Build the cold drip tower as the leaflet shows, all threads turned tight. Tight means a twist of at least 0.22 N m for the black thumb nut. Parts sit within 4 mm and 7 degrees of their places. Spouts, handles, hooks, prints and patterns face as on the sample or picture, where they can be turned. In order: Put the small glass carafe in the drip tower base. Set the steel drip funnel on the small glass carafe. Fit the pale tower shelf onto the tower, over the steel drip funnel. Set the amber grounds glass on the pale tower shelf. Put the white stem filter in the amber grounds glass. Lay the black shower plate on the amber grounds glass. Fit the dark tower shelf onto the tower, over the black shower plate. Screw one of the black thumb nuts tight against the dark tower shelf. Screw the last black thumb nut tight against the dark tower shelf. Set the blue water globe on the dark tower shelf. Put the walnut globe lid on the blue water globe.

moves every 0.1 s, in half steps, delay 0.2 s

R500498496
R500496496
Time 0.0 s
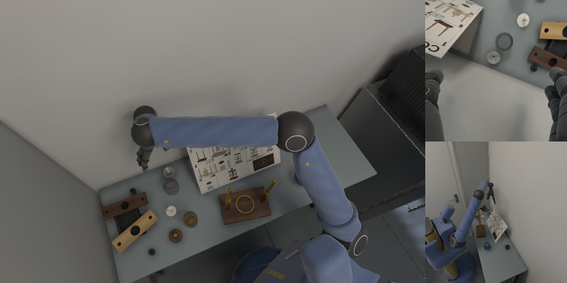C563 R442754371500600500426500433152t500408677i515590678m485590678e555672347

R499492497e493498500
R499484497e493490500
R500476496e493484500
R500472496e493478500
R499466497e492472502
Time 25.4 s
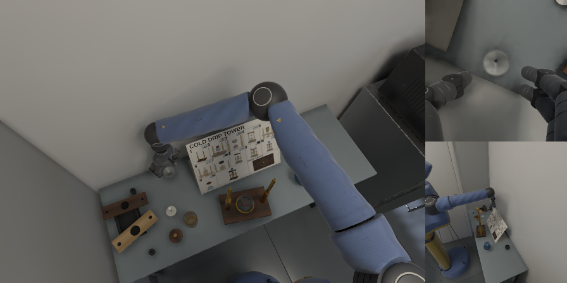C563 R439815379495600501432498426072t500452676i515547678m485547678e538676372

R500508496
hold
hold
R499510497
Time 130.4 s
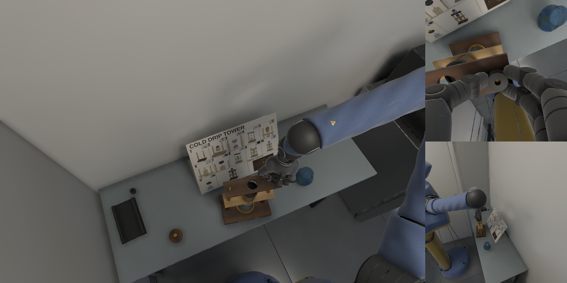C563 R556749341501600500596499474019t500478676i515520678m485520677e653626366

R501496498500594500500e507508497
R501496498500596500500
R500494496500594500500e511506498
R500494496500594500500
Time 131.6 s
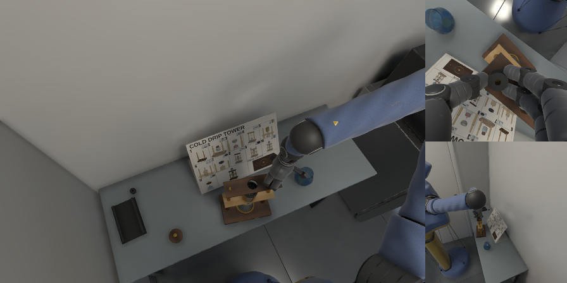C563 R557749341500600500427500432019t500478676i515520678m485520677e654626365

R499494494500594500500
R499494494500594500500e509504496
R499494494500594500500
R496494495500594500500e508504498
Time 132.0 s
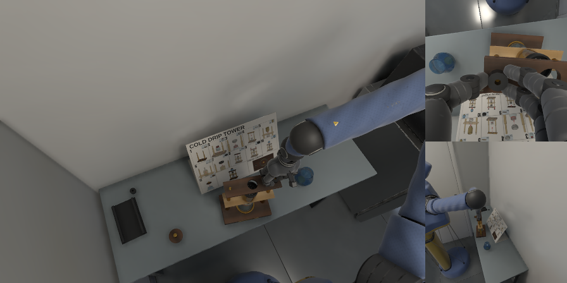C563 R557749341500600500400500496019t500478676i515520678m485520677e654626365

R496494495500592500500
R498494496500580500500e508504498
R498494496500562500500
R498494496500534500500
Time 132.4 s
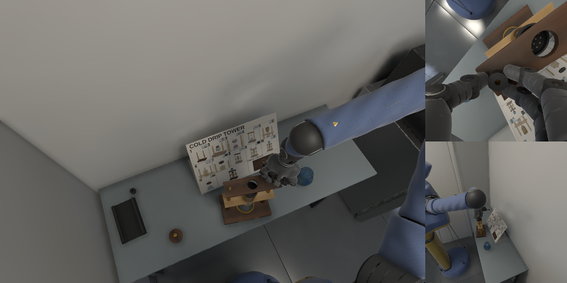C563 R557749341500600500420500560019t500478676i515520678m485520677e654626365

hold
hold
Rt500514495i500489496m500491497
R498494496500496500500t500506498i500495498m500496499
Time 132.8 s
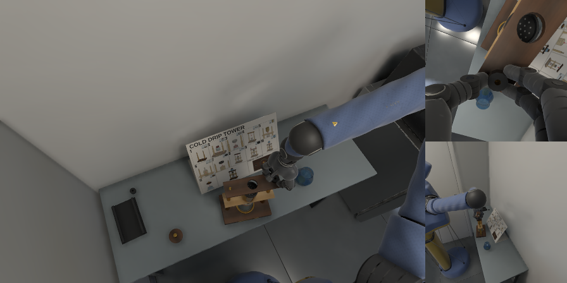C563 R557749341500600500435500576019t500478676i515520678m485520677e654626365

R498494496500494500500t500499500i500501500m500501500
R498494496500490500500t500498500i500502500m500502500
R499496497500470500500t500498500i500503500m500503500
R499496497502446501500t500497500i500504500m500504500e512506496
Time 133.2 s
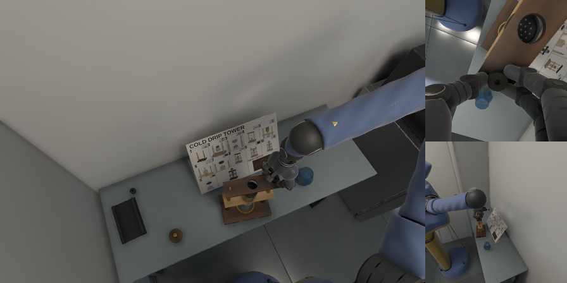C563 R557749341500600500433500574022t500476676i515521678m485521678e654626365

R499496497502424501500m500504500
R501498498500410500500i500503500m500503500e511506498
R501498498500406500500t500498500i500502500m500503500
R501498498500406500500e511508498
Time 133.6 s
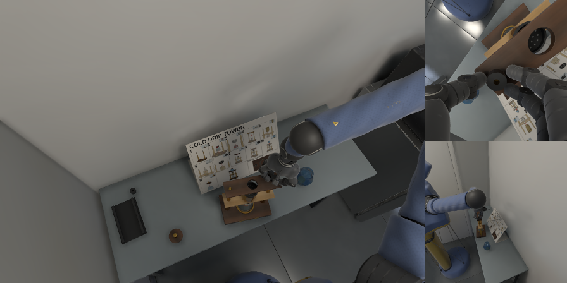C563 R557749341500600500407500538029t500473676i515525678m485525678e654626365

R499498497500406500500i500501500
R499498497500406500500e508506498
R499498497500404500500
R499496497502406501500
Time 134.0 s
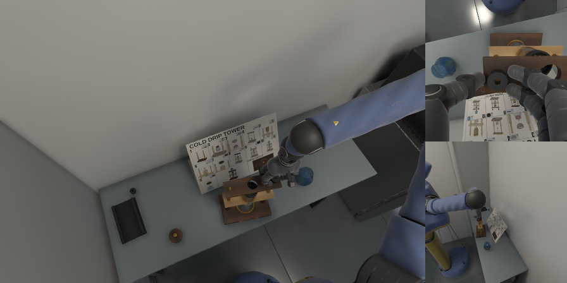C563 R557749341500600500405500469033t500472677i515527678m485527678e655626365

R499498497502406501500e508508498
R497498498501406498500
R497496498501406498500e502502501
R497498498500406500500
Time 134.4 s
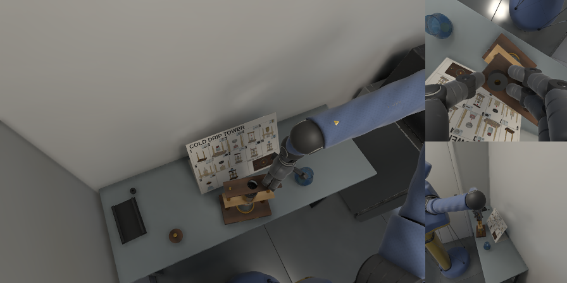C563 R557749341500600500449500414033t500472677i515527678m485527678e654626365

R498498496500406500500e510504499
R498498496500406500500
R498496496500404500500e507504500
R498498496500406500500
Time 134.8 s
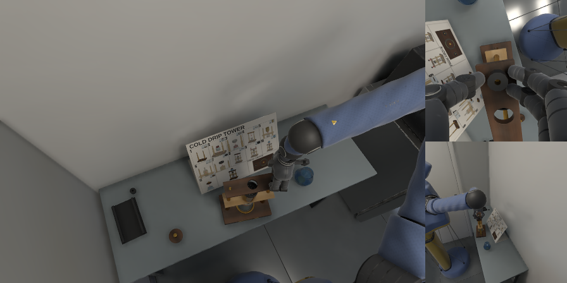C563 R556749342500600500516500401033t500472677i515527678m485527678e653626365

R498496496502406501500e508504498
R499498494500406500500
R499496494500406500500e508504498
R496498495500404500500
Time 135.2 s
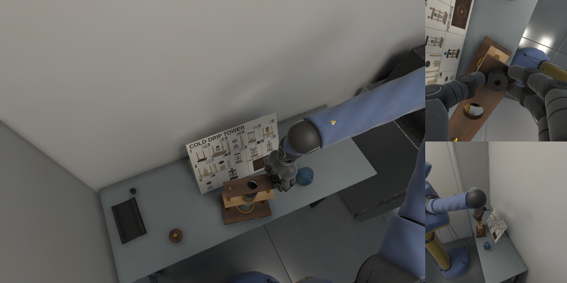C563 R556749342501600500570500429033t500472677i515527678m485527678e653626366

R496498495500406500500e509506501
R499498494500406500500
R500496496500404500500e513506499
R500496496500404500500
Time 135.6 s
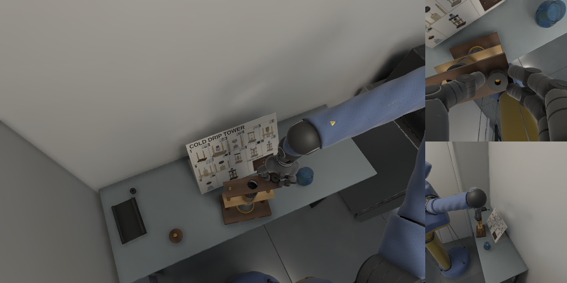C563 R556749341501600500600499500033t500472677i515527678m485527678e652626366

R499498494500406500500e510504499
R499498494499408502500
R499498494500406500500e513504499
R500498496500406500500
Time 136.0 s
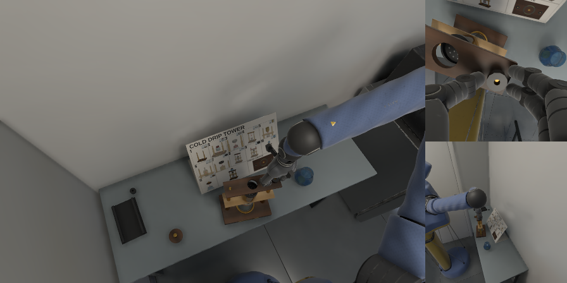C563 R556749341501600500575499566033t500472677i515527678m485527678e653626366

R500496496500404500500e511506498
R500498496500408500500
R500498496500418500500e513508499
R500498496500436500500
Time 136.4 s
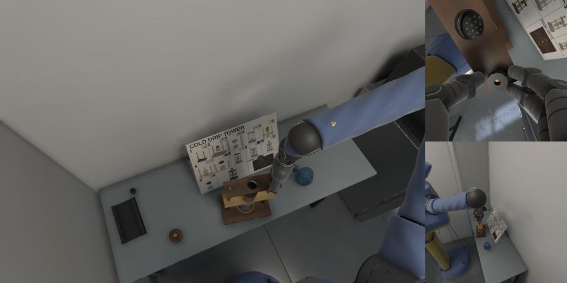C563 R556749341500600500515500599033t500472677i515527678m485527678e653626366

R500496496500464500500
hold
hold
hold
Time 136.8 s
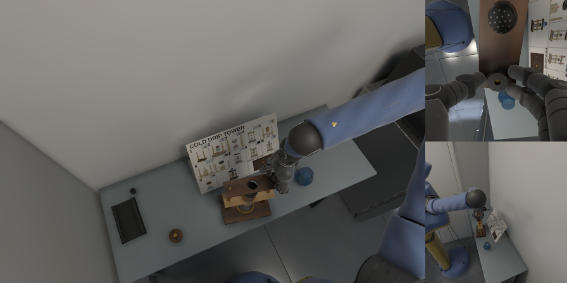C563 R556749340500600500476500597033t500472677i515527678m485527678e653626365

hold
hold
R498498496
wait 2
Rt500501500i500499500
Rt500505500i500495500m500496500
R498496496
R498496496500502500500t500505500i500495500m500496500
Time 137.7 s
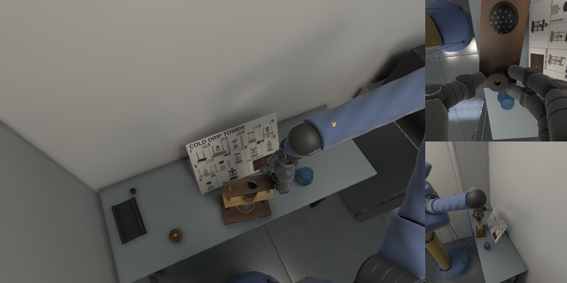C563 R556750340500600500477500597032t500472676i515527678m485527678e653626366

R499496497500508500500t500503500i500496500m500496500
R499498497502528501500t500505499i500496499e511504498
R498498496502554501500t500514495i500489496m500490497
R498498496500576500500t500521491i500485494m500485495e506504499
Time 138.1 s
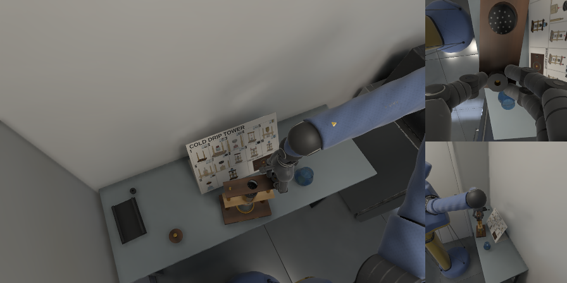C563 R556749340500600500482500598022t500477677i515521678m485522678e653626365

R497498498500588500500t500519492i500487495m500486495
R497496498501594498500t500517493e506504502
R498496499500596500500t500515494i500489496m500489496
R498496499500594500500t500513495i500490497m500490497e511504498
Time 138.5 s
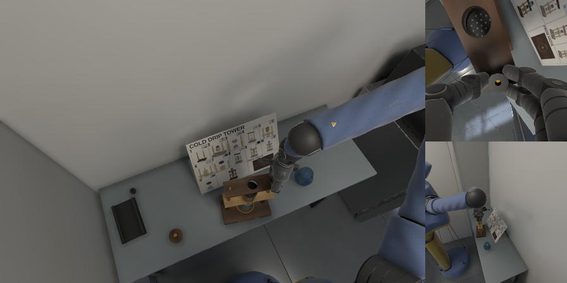C563 R556750340500600500538500592017t500480676i515519677m485521677e652626366

R499496497500594500500i500491497
R499496497501596498500t500512495m500491497e507504500
R499496497501596498500t500511496i500491497
R499496497500596500500i500492497m500492497e511508498
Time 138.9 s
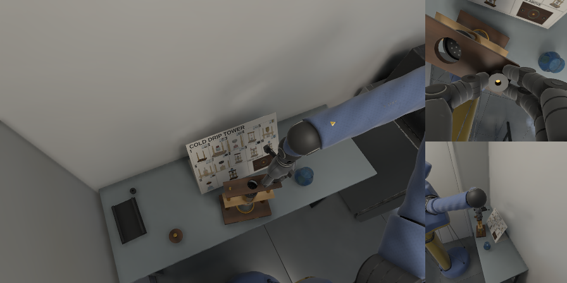C563 R556750341500600500585500553018t500480676i515519677m485521678e652626366

R499496497500594500500
R499496497500594500500t500510497i500492498e511504498
R500496496500594500500
R500496496501596498500e510506499
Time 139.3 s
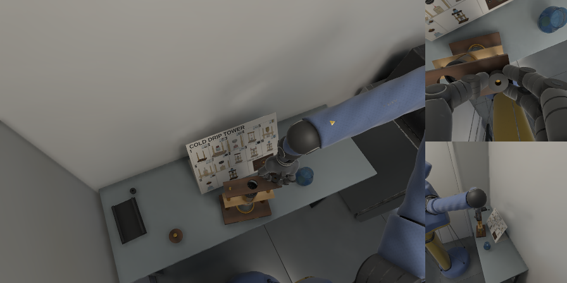C563 R556750341501600500597499476018t500479676i515519677m485521677e652626366

R500496496501596498500t500509497i500493498m500493498
R499496494500594500500t500508497i500495498m500494498e512504496
R499496494500594500500t500507497m500495498
R499496494500596500500t500507498i500496499m500496499
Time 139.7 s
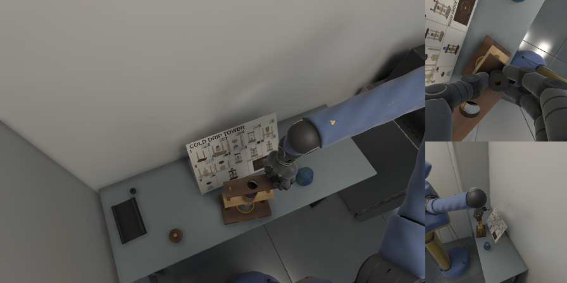C563 R556750342501600500558499419018t500479676i515519678m485521677e653626365

R499496494500596500500t500507498e513510499
R499496494500594500500t500508497i500495498m500495498
R499496494500594500500e512506496
R499496494500596500500t500507498i500496499m500496499
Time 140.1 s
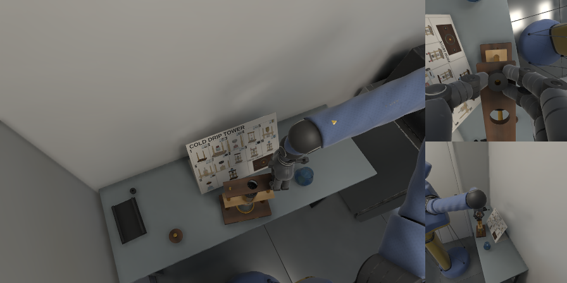C563 R557749342500600500491500400019t500478677i515519678m485521678e654626365

R497496493500594500500
R496496495500594500500t500508497i500496499m500495499e510508499
R498496496500596500500m500496499
R496496495500596500500t500506498i500498499m500498499e511506498
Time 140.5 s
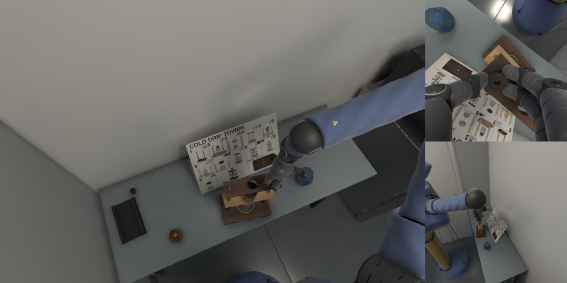C563 R557750341500600500429500430019t500478677i515518678m485520678e654626365

R496496495500596500500t500505498
R496496495500596500500i500499499e511504498
R498496496500594500500t500506498
R496496495500594500500t500508497i500497499m500497499e511504498
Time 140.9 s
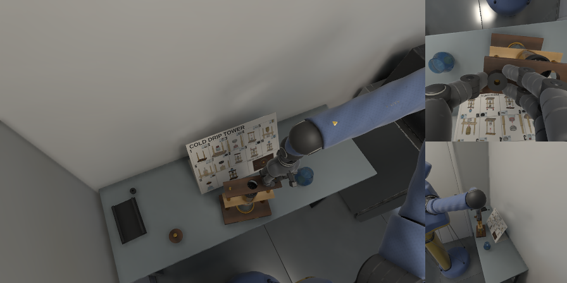C563 R557750341500600500400500494020t500477677i515518678m485520678e654626365

R496496495502594501500t500510496i500495498m500495498
R498496496502584501500t500511496i500494498m500494498
R498496496500564500500e508506498
R498496496500536500500t500511496i500494498m500493498
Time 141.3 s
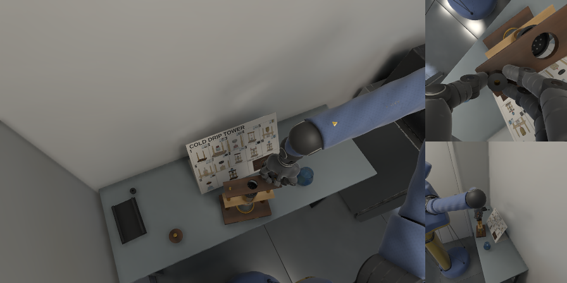C563 R557750340500600500419500559019t500478676i515518678m485520677e654626365

hold
hold
Rm500494498
R498496496500498500500t500505498i500497499m500497499
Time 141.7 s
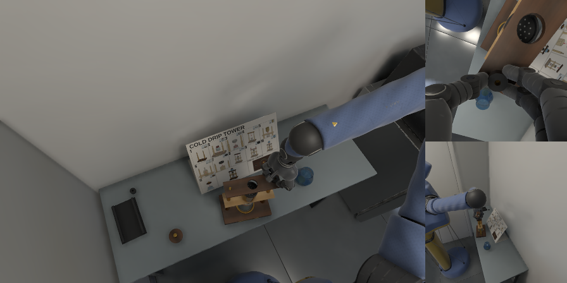C563 R557750340500600500435500576018t500478676i515518677m485520677e653626365

R498496496500496500500t500499500i500501500m500501500
R498496496500494500500t500498500i500502500m500502500
R498496496500490500500t500497500i500503500m500503500
R499496497500470500500t500497500i500504500m500504500
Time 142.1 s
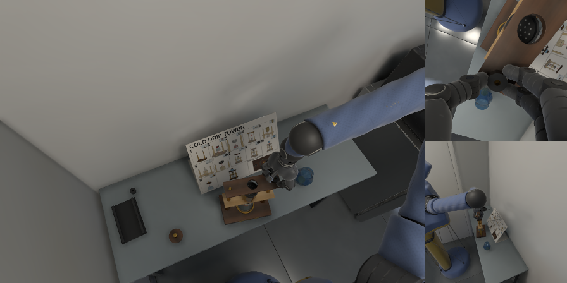C563 R556750340500600500434500575021t500477676i515519678m485521678e653626365

R499496497500446500500t500496500i500506500m500506500
R499496497500424500500e511506498
R499498497500412500500i500504500m500502500
R501498498502406501500e509508496
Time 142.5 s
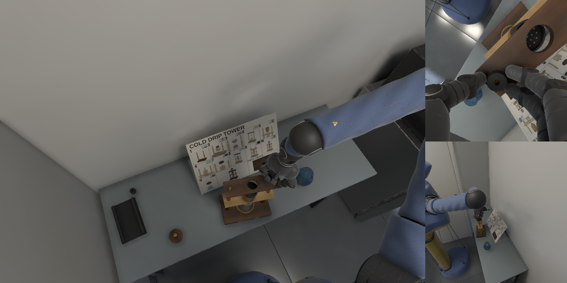C563 R556749340500600500415500552030t500473676i515524678m485526678e654627366

R501498498500404500500
R499496497500406500500e510506499
R498498499500406500500
R498498499500406500500e508504498
